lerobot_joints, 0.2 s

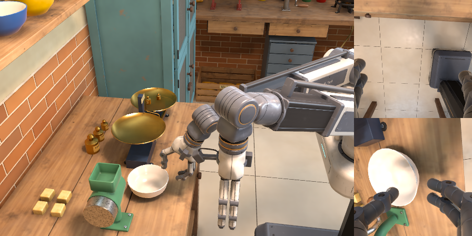R joints -42 91 235 -21 -76 -125, 640 255 108, 43 -8 -90, -89 16 -44, 39, tips 0 -29 146, 12 28 146, -12 28 147. L joints 40 112 161 0 -112 50, 462 521 284, 0 0 -100, 0 -100 0, 126, tips 0 75 145, 12 -74 147, -12 -74 147. Torso joints 664. Camera 479 1120 896, 14 -82 -55, -99 -15 -1
{"right_j1.pos": -42.4, "right_j2.pos": 91.3, "right_j3.pos": 235.3, "right_j4.pos": -20.8, "right_j5.pos": -75.8, "right_j6.pos": -125.1, "right_grip.pos": 31, "right_thumb_x.pos": 0.0, "right_thumb_y.pos": -28.8, "right_thumb_z.pos": 145.6, "right_index_x.pos": 11.5, "right_index_y.pos": 27.6, "right_index_z.pos": 146.4, "right_middle_x.pos": -11.5, "right_middle_y.pos": 27.6, "right_middle_z.pos": 146.7, "left_j1.pos": 40.4, "left_j2.pos": 111.8, "left_j3.pos": 161.0, "left_j4.pos": 0.0, "left_j5.pos": -111.8, "left_j6.pos": 49.6, "left_grip.pos": 100, "left_thumb_x.pos": 0.0, "left_thumb_y.pos": 75.2, "left_thumb_z.pos": 145.4, "left_index_x.pos": 11.5, "left_index_y.pos": -74.1, "left_index_z.pos": 146.5, "left_middle_x.pos": -11.5, "left_middle_y.pos": -74.1, "left_middle_z.pos": 146.5, "t1.pos": 663.7}

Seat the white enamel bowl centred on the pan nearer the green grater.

{"right_j1.pos": -43.0, "right_j2.pos": 90.1, "right_j3.pos": 240.7, "right_j4.pos": -21.4, "right_j5.pos": -74.3, "right_j6.pos": -125.4, "right_grip.pos": 31, "right_thumb_x.pos": 0.0, "right_thumb_y.pos": -29.0, "right_thumb_z.pos": 145.5, "right_index_x.pos": 11.5, "right_index_y.pos": 27.7, "right_index_z.pos": 146.3, "right_middle_x.pos": -11.5, "right_middle_y.pos": 27.7, "right_middle_z.pos": 146.7, "left_j1.pos": 40.4, "left_j2.pos": 111.8, "left_j3.pos": 161.0, "left_j4.pos": 0.0, "left_j5.pos": -111.8, "left_j6.pos": 49.6, "left_grip.pos": 100, "left_thumb_x.pos": 0.0, "left_thumb_y.pos": 75.2, "left_thumb_z.pos": 145.4, "left_index_x.pos": 11.5, "left_index_y.pos": -74.1, "left_index_z.pos": 146.5, "left_middle_x.pos": -11.5, "left_middle_y.pos": -74.1, "left_middle_z.pos": 146.5, "t1.pos": 663.8}
